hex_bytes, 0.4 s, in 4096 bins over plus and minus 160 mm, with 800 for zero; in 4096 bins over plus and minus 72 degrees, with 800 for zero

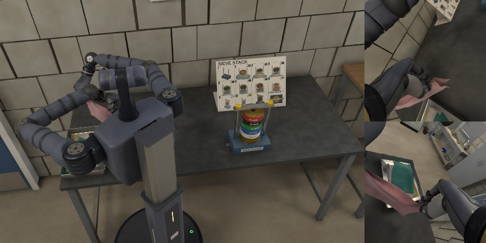R -549 1107 1348, -1 100 -2, -57 -3 -82, 0, tips 17 29 124, 24 44 123, 6 45 124, -10 43 56, -22 42 51. L -376 1107 1252, 2 100 2, -57 2 -82, 0, tips 16 -29 123, 20 -44 123, 6 -42 123, -10 -43 56, -22 -42 51. Base. Camera 1324, -2 69 72, 100 3 0

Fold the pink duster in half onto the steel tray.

7F4817804800800807FFF8008008008008008008008008008008008008008008007F182980280080080AFFF800800800800800800800800800800800800800800800800800800
